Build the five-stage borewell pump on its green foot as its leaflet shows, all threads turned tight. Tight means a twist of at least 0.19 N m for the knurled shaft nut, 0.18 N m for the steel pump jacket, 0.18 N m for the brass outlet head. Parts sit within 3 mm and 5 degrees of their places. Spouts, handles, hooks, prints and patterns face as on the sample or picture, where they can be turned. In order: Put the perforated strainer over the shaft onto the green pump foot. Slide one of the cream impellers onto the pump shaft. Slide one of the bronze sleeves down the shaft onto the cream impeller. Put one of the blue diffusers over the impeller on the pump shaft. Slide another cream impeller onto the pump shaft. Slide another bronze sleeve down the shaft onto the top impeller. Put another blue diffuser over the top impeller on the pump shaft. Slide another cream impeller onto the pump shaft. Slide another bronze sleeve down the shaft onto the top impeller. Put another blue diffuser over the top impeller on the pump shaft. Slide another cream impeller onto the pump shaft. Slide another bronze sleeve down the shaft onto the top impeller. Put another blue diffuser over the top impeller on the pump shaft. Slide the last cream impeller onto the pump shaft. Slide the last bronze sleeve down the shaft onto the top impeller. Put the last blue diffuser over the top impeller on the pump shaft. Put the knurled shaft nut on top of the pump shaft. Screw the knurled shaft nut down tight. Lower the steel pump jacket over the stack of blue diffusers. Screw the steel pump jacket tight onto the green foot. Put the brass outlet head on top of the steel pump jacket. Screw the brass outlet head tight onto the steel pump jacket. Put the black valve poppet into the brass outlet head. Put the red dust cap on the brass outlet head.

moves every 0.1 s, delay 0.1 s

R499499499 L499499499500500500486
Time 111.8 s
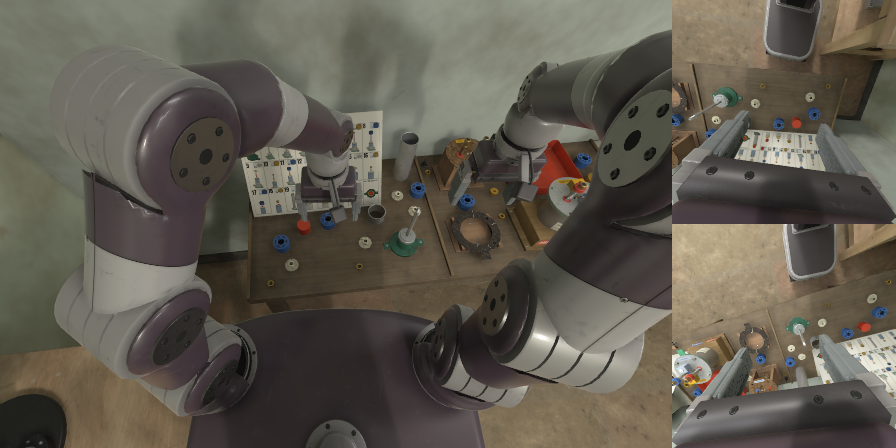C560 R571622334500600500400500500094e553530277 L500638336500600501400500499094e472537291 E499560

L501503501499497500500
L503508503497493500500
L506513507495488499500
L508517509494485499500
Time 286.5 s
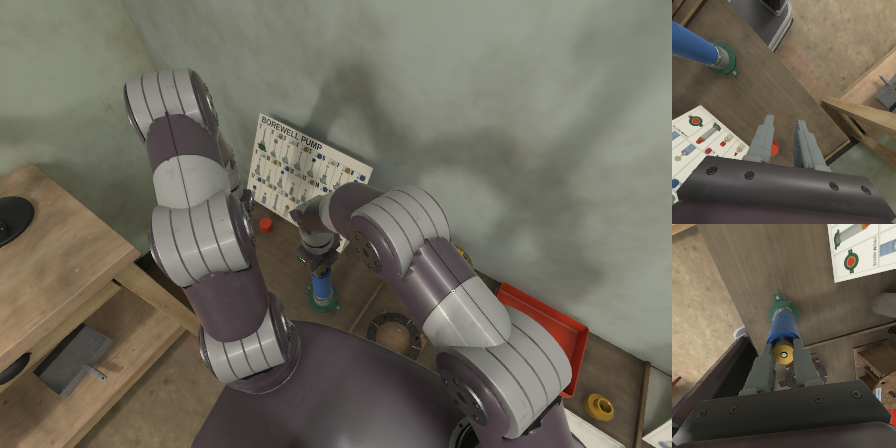C556 R493680336500600500568500573027e521573296 L441672360500599484400500499030e454559332 E524556

hold
R501500498500497500500
R501499498500487500500
R501499498500474500500
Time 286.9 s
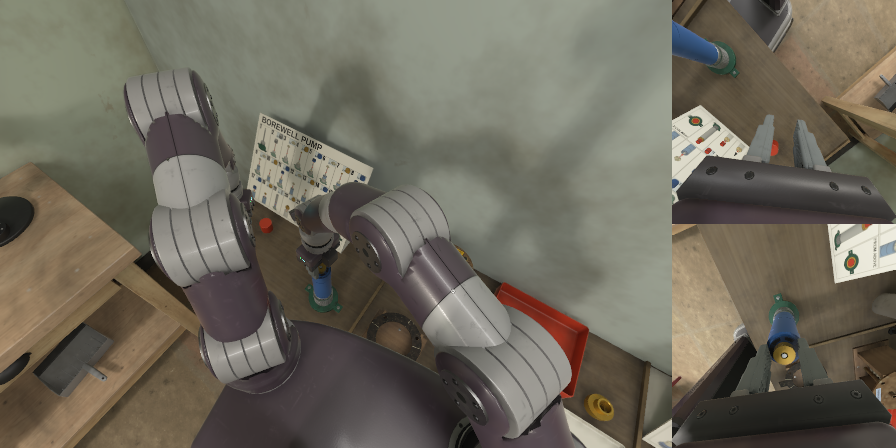C556 R493680336500600500567500574039e521573296 L441672360500599484400500499030e454559332 E524556

R501499499500462500500
R501499499500453500500
R501499498500449500500
R501499498500448500500
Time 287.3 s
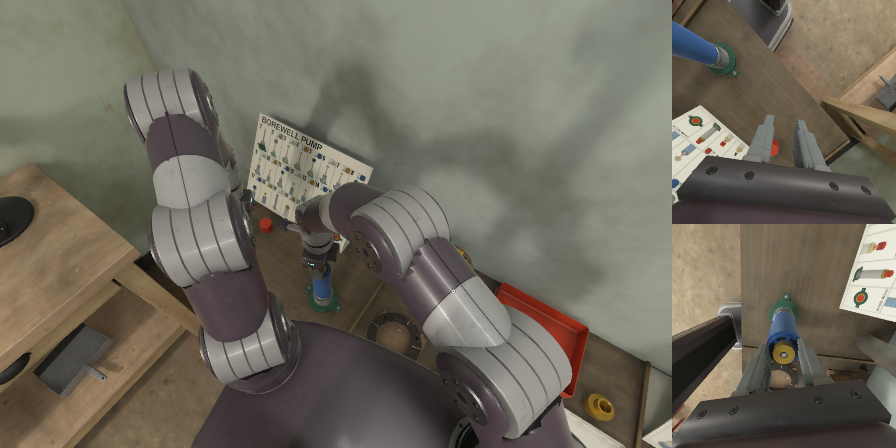C556 R494680336500600500521500598039e521573296 L441672360500599484400500499030e454559332 E524556

R500499499500449500500
R500499499500449500500
R501499499500449500500
R501499498500448500500
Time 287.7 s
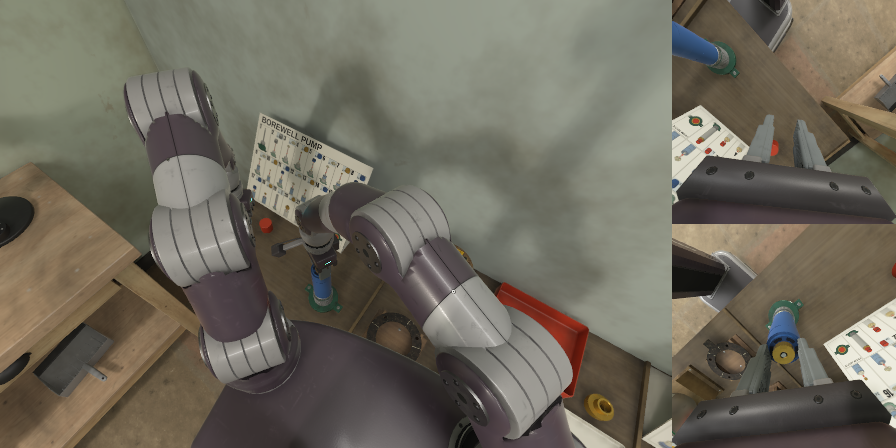C556 R493680336500600500447500585039e521573296 L441672360500599484400500499030e454559332 E524556

R501499498500449500500
R500499499500449500500
R500499499500449500500
R501499499500449500500
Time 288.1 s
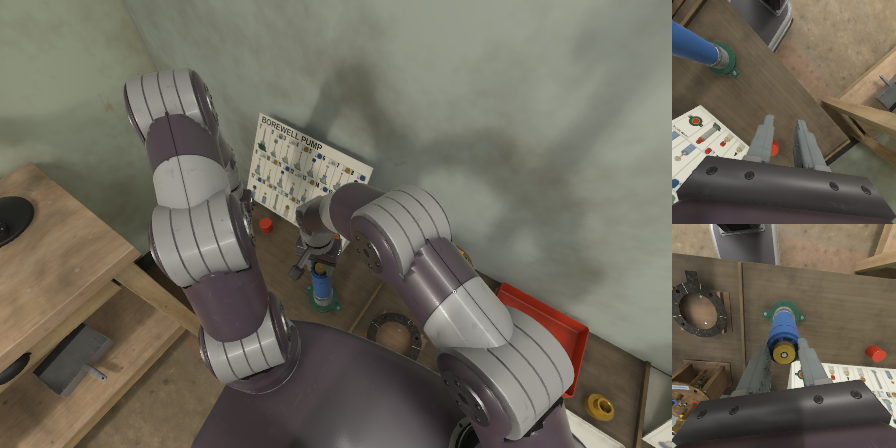C556 R494680336500600500403500524039e521572296 L441672360500599484400500499030e454559332 E524556

R501499499500449500500
R501499498500449500500
R500500498500449500500
R500499499500449500500
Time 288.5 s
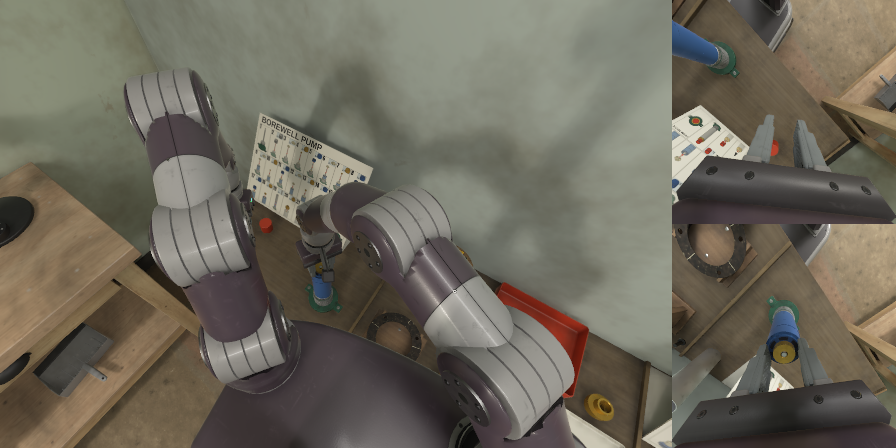C556 R494680336500600500413500450039e521572296 L441672360500599484400500499030e454559332 E524556

R500499499500448499500
R501499499501449500500
R501499498501449500500
R501499498500449500500
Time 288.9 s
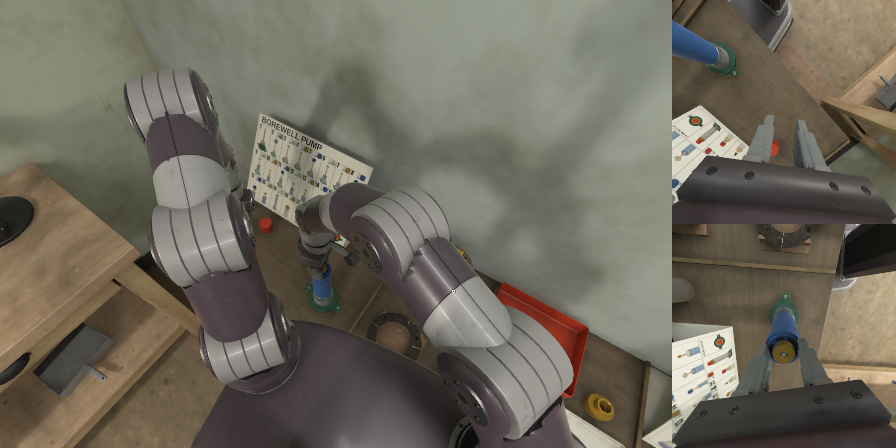C556 R494680336500600500472500404039e521573296 L441672360500599484400500499030e454559332 E524556

R500499499500449500500
R500499499500449500500
R501499499500449500500
R501499499501449500500
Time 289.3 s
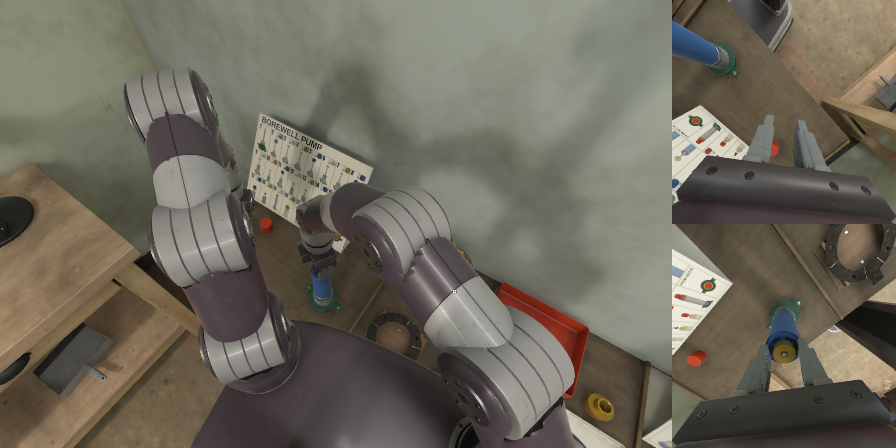C556 R493680336500600500547500412039e521573296 L441672360500599484400500499030e454559332 E524556

R501499499501449500500
R500499498500449500500
R500500498500449500500
R500500499500450500500
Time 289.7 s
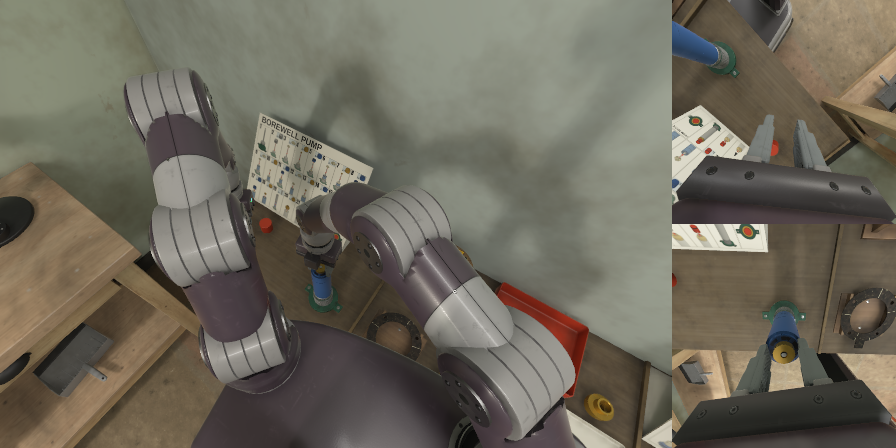C556 R494680336500600500595500468039e521573296 L441672360500599484400500499030e454559332 E524556

R501499499500458500500
R501499499500468500500
R501499499501482500500
hold
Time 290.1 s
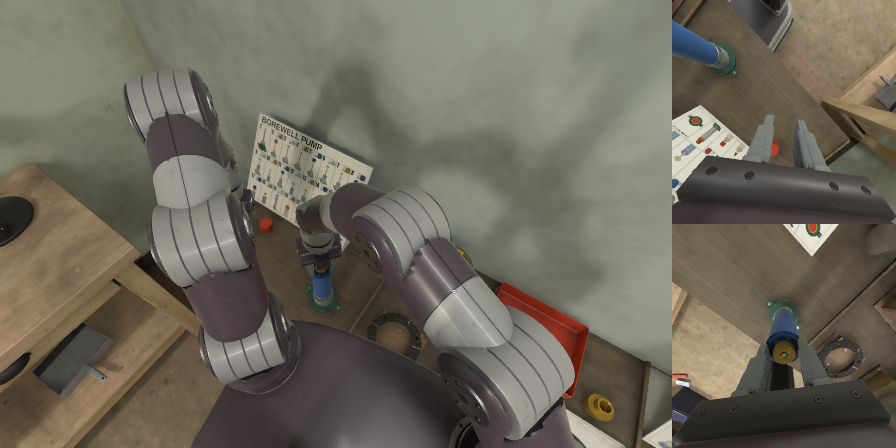C556 R494680336500600499595500531039e521573296 L441672360500599484400500499030e454559332 E524556

hold
R500499498500500500480
hold
hold
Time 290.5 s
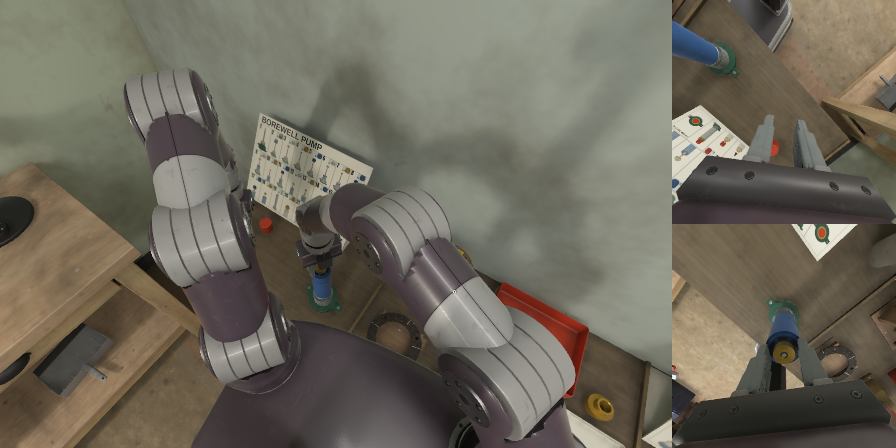C556 R493680336500600500593500537039e521573296 L441672360500599484400500499030e454559332 E524556

hold
R500499498500503500500
R500499498500513500500
R500499498500526500490
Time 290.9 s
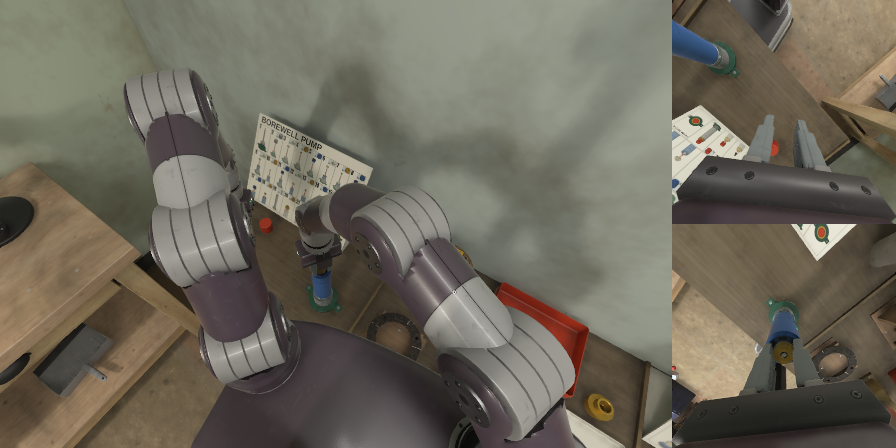C556 R493680336500600500594500535027e521573296 L441672360500599484400500499030e454559332 E524556

R500499498500538501500
R500499498500547501500
R500499499500551501500
R500499499500551501500
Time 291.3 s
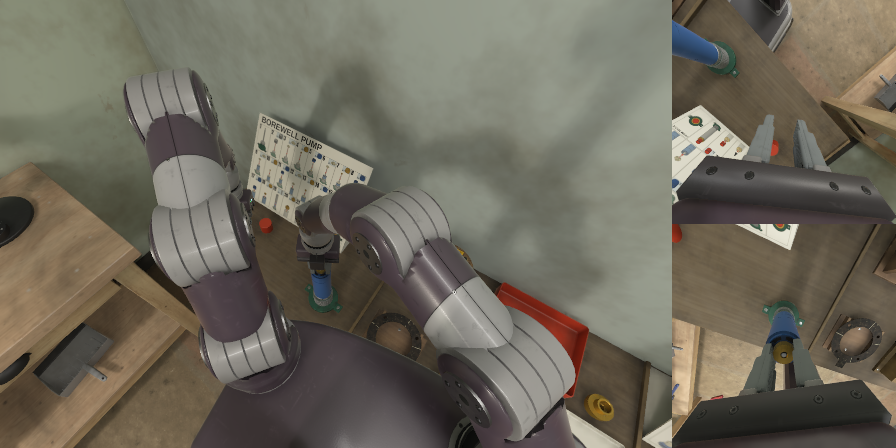C556 R494680336500600500599500483027e521573296 L441672360500599484400500499030e454559332 E524556

R500499499500551501500
R500499499500551501500
R500499499500552501500
R500499499501551501500
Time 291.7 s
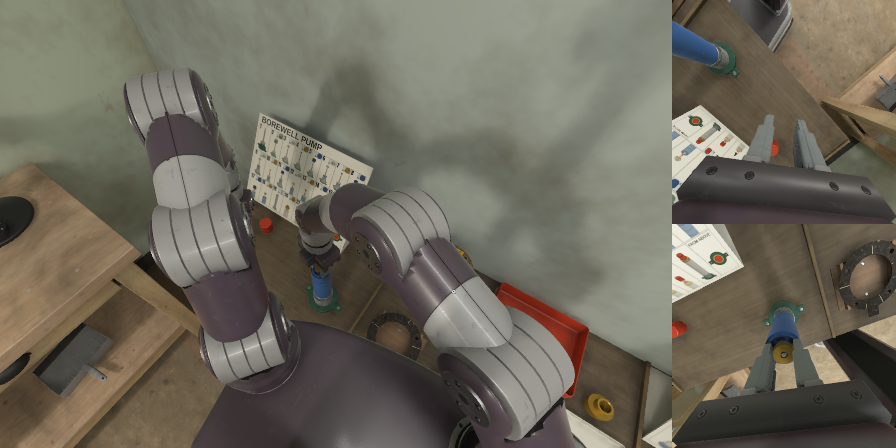C556 R494680336501600499559499419027e521573296 L441672360500599484400500499030e454559332 E524556

R500499499501551501500
R500499499501551501500
R500499499501551500500
R500499499501550500500
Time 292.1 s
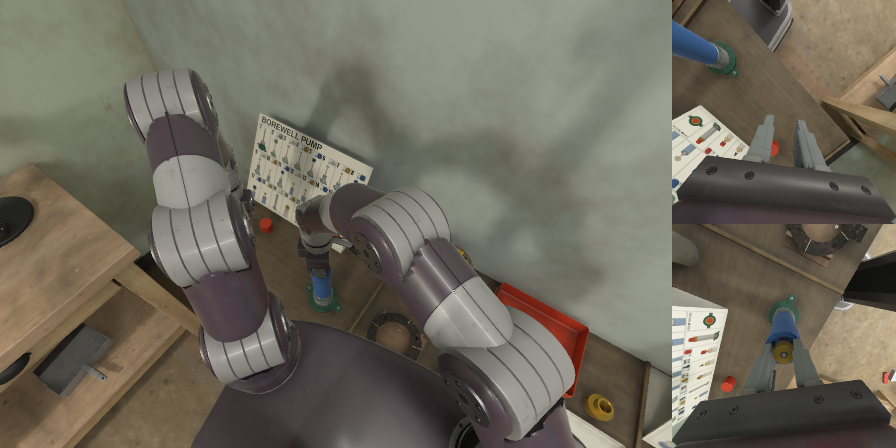C556 R494680336500600499486499401027e521573296 L441672360500599484400500499030e454559332 E524556

R500499499501551500500
R500499499501551500500
R500499499501551500500
R500499499501551500500
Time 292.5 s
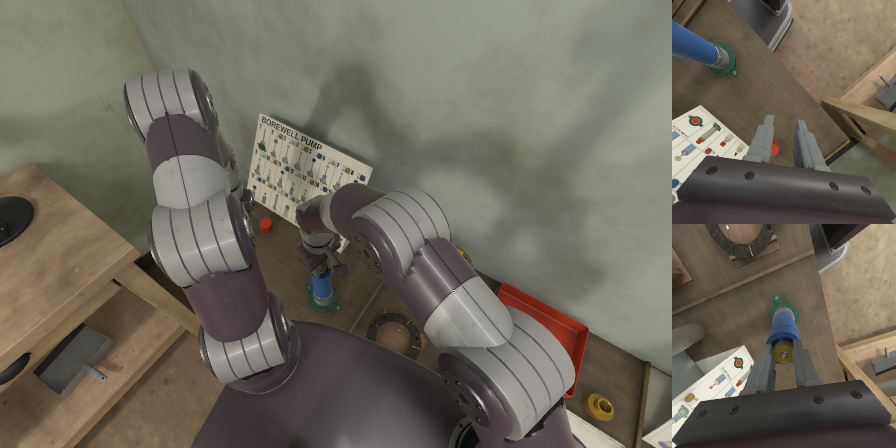C556 R493680336500600499422499438027e521573296 L441672360500599484400500499030e454559332 E524556

R500499499501551500500
R500499499501552500500
R500499499501551500500
R500499499501551500500
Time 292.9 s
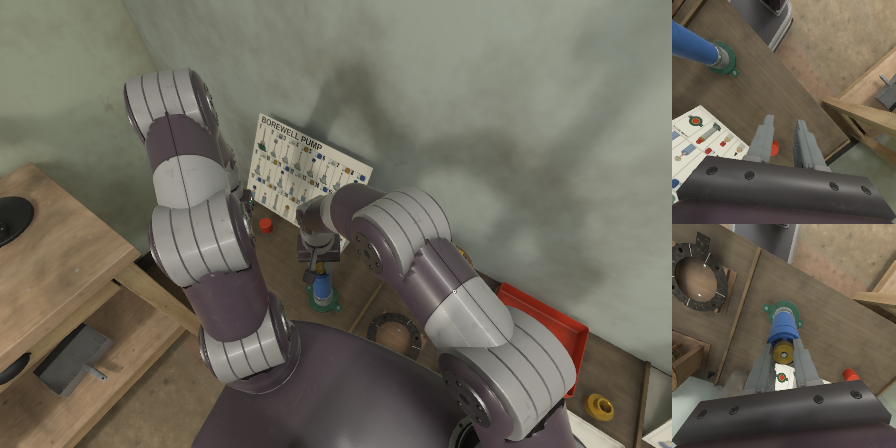C556 R493680336500600499400500509027e521573296 L441672360500599484400500499030e454559332 E524556

R500499499500551500500
R500499499500551500500
R500499499500551500500
R500499499500552500500
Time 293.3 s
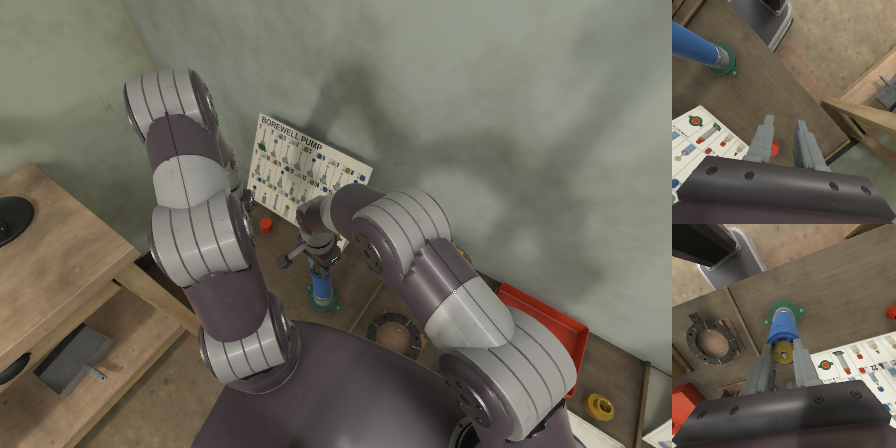C556 R493680336500600500434500576027e521573296 L441672360500599484400500499030e454559332 E524556

R500499499500551500500
R500499499500551500500
R500499499500551500500
R500499499500550500500
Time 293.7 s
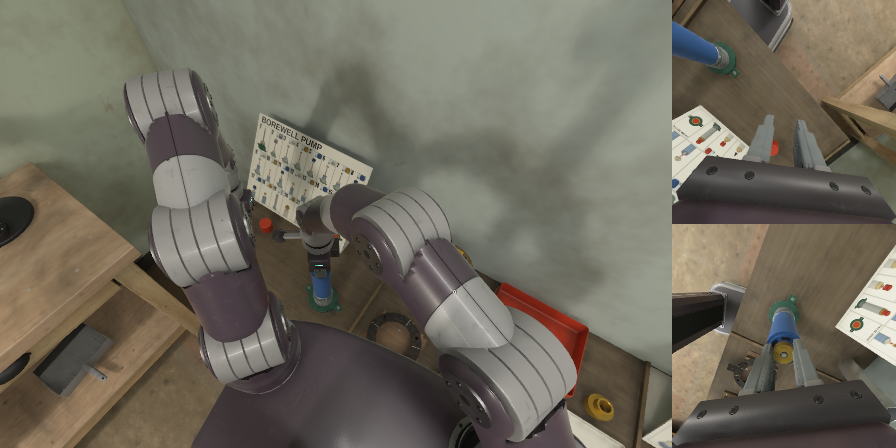C556 R493680336500600500506500600027e521573296 L441672361500599484400500499030e454559332 E524556

R500499498500543500500
R500499498500533500500
R500499499500518500500
R500499499500508500500
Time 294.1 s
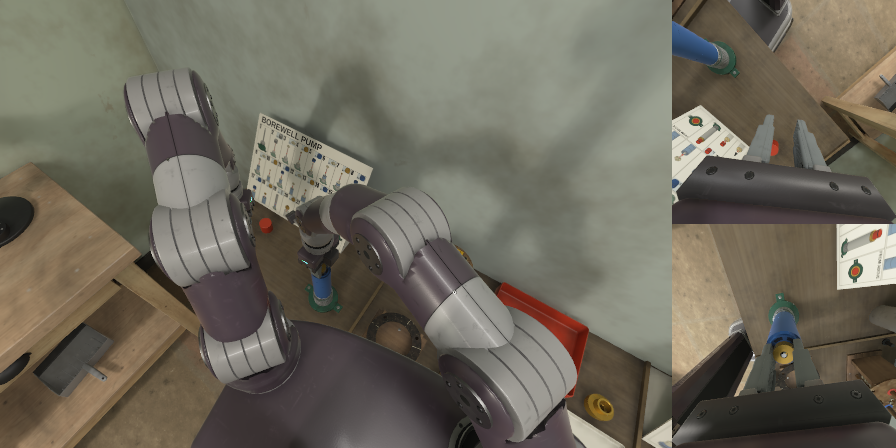C556 R493680336500600500563500578027e521573296 L441672360500599484400500499030e454559332 E524556

hold
hold
R500499499500501500512
hold
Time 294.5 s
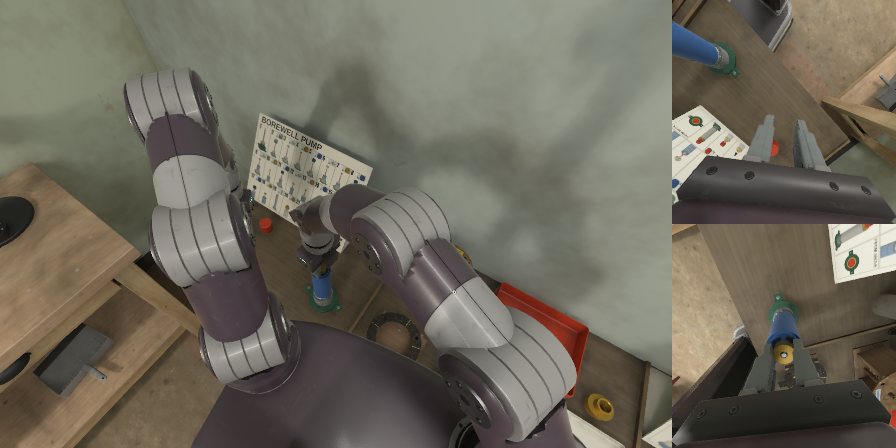C556 R493680336500600500568500574027e521573296 L441672360500599484400500499030e454559332 E524556

hold
hold
R502500498500498500500
R501499498500489500500
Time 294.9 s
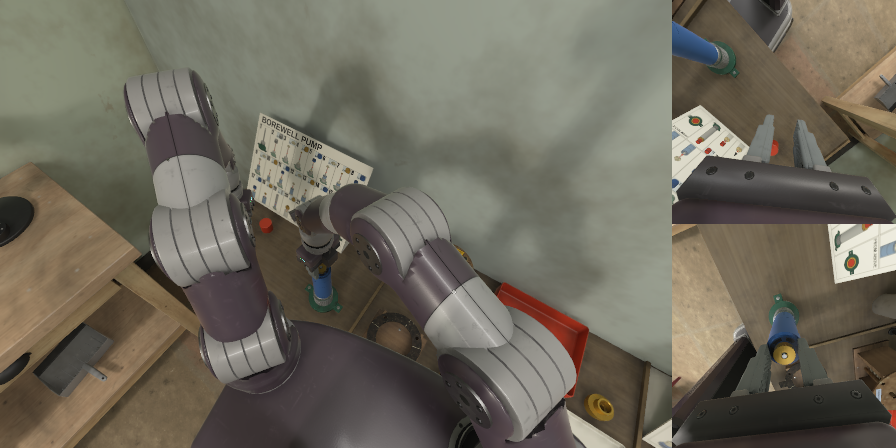C556 R493680336500600500568500573039e521573296 L441672360500599484400500499030e454559332 E524556

R501499498500478500500
R500499499500468500500
R501500499500461500500
R501499498500458500500
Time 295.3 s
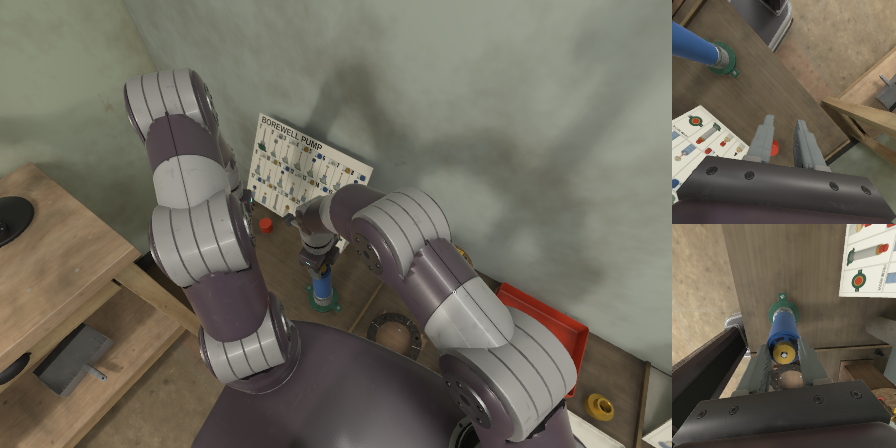C556 R493680336500600500543500590039e521573296 L441672360500599484400500499030e454559332 E524556

R501499498500457500500
R500499499500456500500
R500499499500458500500
R501499499500464500500
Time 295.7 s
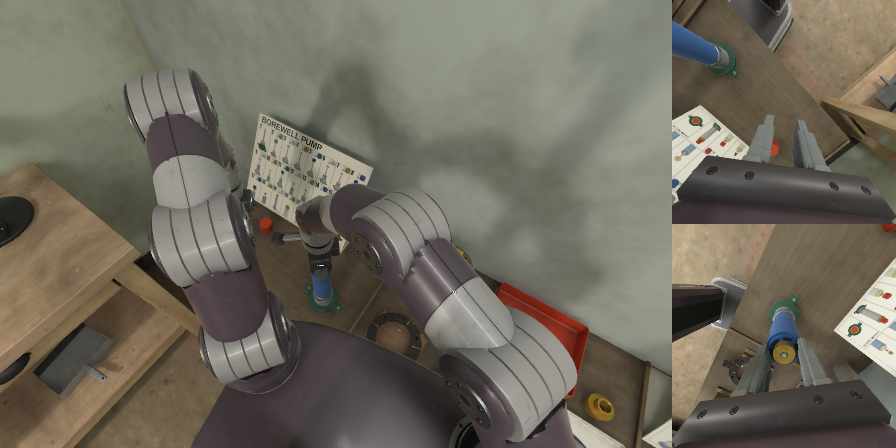C556 R493680336500600500480500598039e521573296 L441672360500599484400500499030e454559332 E524556

R501499499500473500500
R501499498500485500500
hold
hold
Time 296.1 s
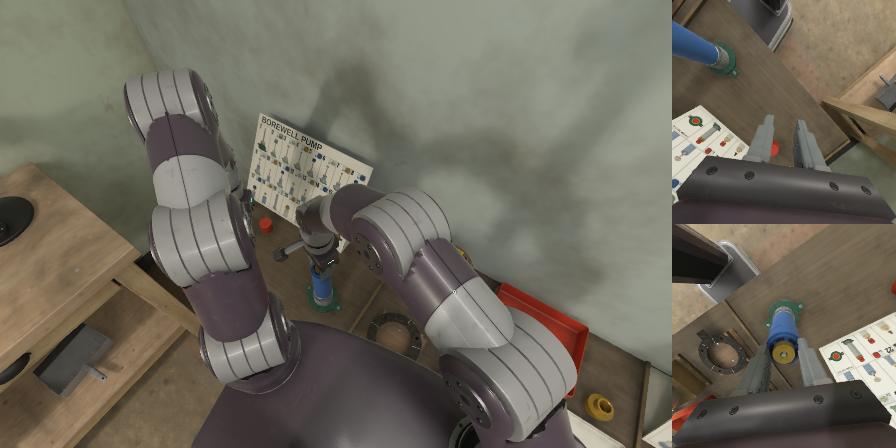C556 R494680336500600500443500582039e521573296 L441672360500599484400500499030e454559332 E524556

R500499499500500500480
hold
hold
hold
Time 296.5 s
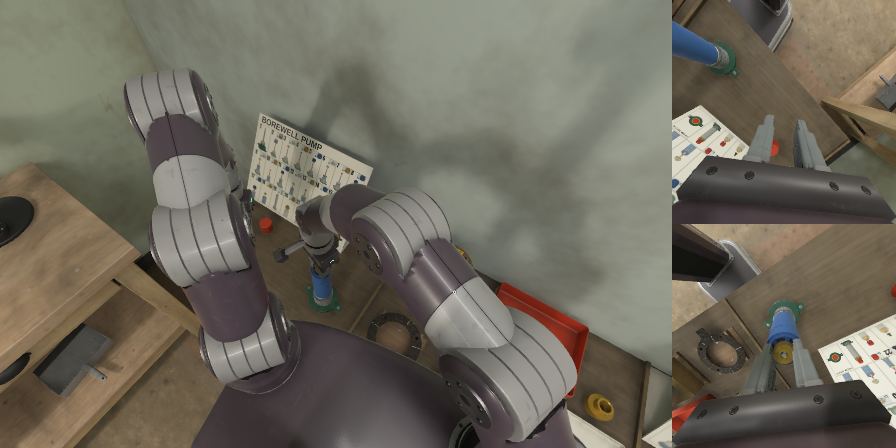C556 R493680336500600500442500582027e521573296 L441672360500599484400500499030e454559332 E524556

R501500499500502500500
R501500499500512500490
R501500499500524500500
R500500498500535500500
R500500498500541500500
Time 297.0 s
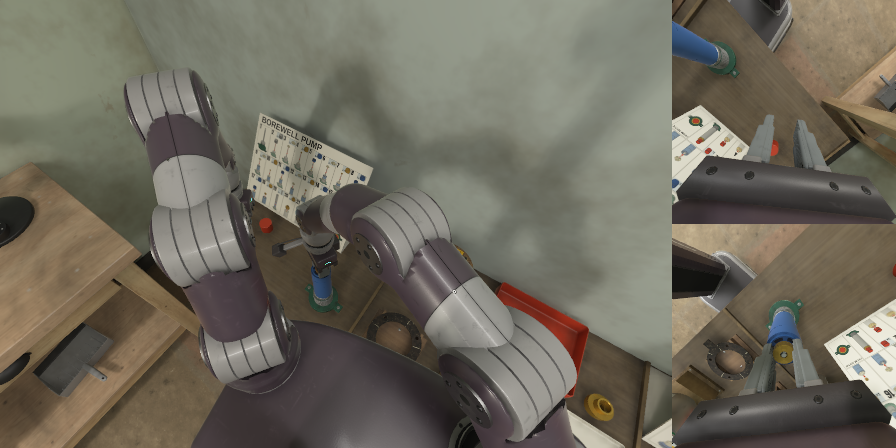C556 R494680336500600500462501592027e521573296 L441672361500599484400500499030e454559332 E524556

R500500499500535500500
R501500499500523500500
R501500499501513500500
hold
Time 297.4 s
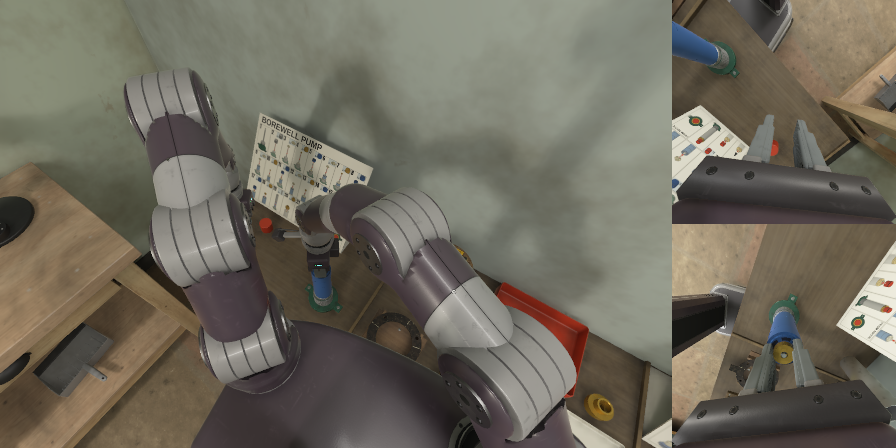C556 R494680336500600499501501600027e521573296 L441672361500599484400500499030e454559332 E524556

hold
R501500499500503500518
hold
hold
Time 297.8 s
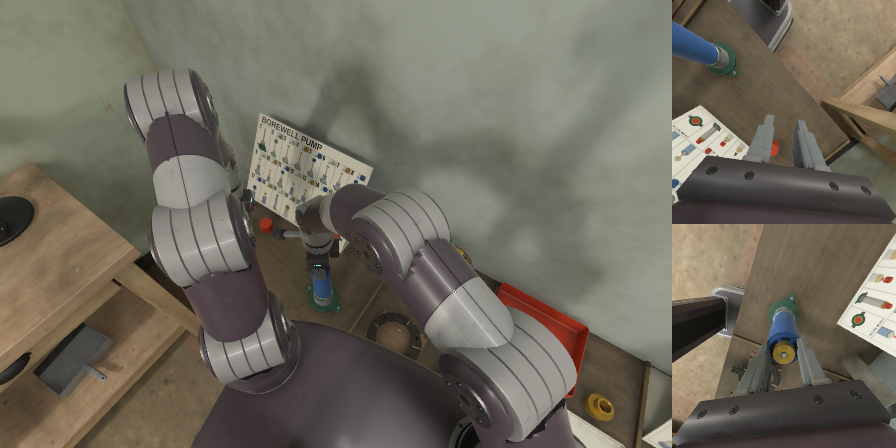C556 R494680337500600500503500600045e521573296 L441672361500599484400500499030e454559332 E524556

hold
R500498498
hold
hold
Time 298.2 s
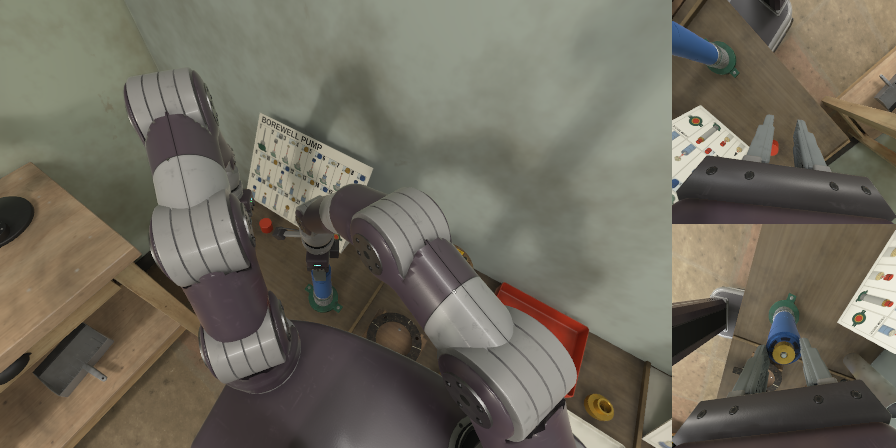C556 R494680336500600500505500600045e521573296 L441672360500599484400500499030e454559332 E524556

hold
R501493499
R503487501500501501538
R510484509501504502500
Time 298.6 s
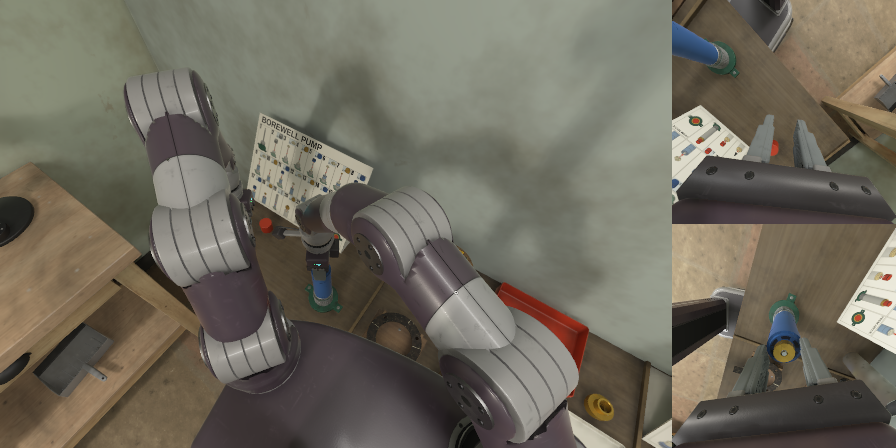C556 R494678336500600500505500600045e521573295 L441672360500599484400500499030e454559332 E524556

R519485518501507503500
R528492527500510505500
R533499532501512506500
R535503534502512506500
